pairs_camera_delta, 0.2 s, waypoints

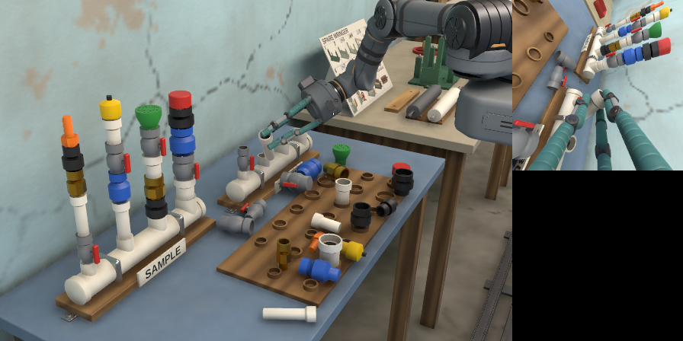R 29 -83 1471, -82 55 -15, -19 -51 -84, 31. Base. Camera 1504, 0 -90 -43

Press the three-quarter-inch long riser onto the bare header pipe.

position x=-1 y=-14 z=+17 rotation rx=-5.5 ry=+4.7 rz=+5.6 grip=-31 | base forward=+0 left=+0 turn_left=+0.0
